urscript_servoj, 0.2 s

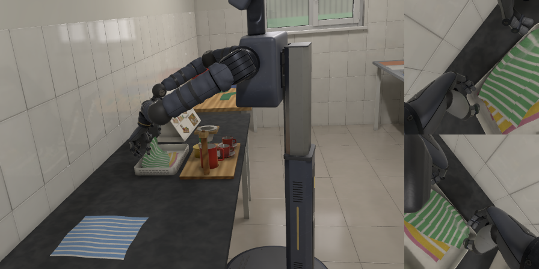R joints 83 24 -109 68 83 -46 23, 630 -116 126, -23 -12 -97, 86 45 -26, 32, tips 14 23 124, 24 70 125, 7 70 125, -10 40 66, -22 39 60. L joints 62 17 -81 73 41 -78 62, 593 75 92, -26 10 -96, -96 -9 25, 32, tips 15 -24 124, 24 -70 125, 6 -70 125, -10 -40 66, -21 -39 59. Torso joints 806. Base. Camera -317 1535 706, 36 -88 -31, -93 -36 -8
servoj([1.4467, 0.4122, -1.9091, 1.1880, 1.4506, -0.8106, 0.3930]) # right
rq_move(170) # right
set_thumb([0.014, 0.023, 0.124]) # right
set_index([0.024, 0.070, 0.125]) # right
set_middle([0.007, 0.070, 0.125]) # right
set_ring([-0.010, 0.040, 0.066]) # right
set_little([-0.022, 0.039, 0.060]) # right
servoj([1.0742, 0.2972, -1.4082, 1.2754, 0.7128, -1.3564, 1.0751]) # left
rq_move(171) # left
set_thumb([0.015, -0.024, 0.124]) # left
set_index([0.024, -0.070, 0.125]) # left
set_middle([0.006, -0.070, 0.125]) # left
set_ring([-0.010, -0.040, 0.066]) # left
set_little([-0.021, -0.039, 0.059]) # left
set_torso([0.806])
set_base([0.000, 0.000, 0.0000])

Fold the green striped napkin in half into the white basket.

servoj([1.4745, 0.4774, -1.9123, 1.2925, 1.3848, -0.7788, 0.4816]) # right
rq_move(162) # right
set_thumb([0.015, 0.021, 0.124]) # right
set_index([0.024, 0.072, 0.125]) # right
set_middle([0.007, 0.072, 0.125]) # right
set_little([-0.021, 0.039, 0.059]) # right
servoj([1.0663, 0.3702, -1.3908, 1.4075, 0.6797, -1.3507, 1.1262]) # left
rq_move(162) # left
set_thumb([0.015, -0.021, 0.124]) # left
set_index([0.024, -0.072, 0.125]) # left
set_middle([0.006, -0.072, 0.125]) # left
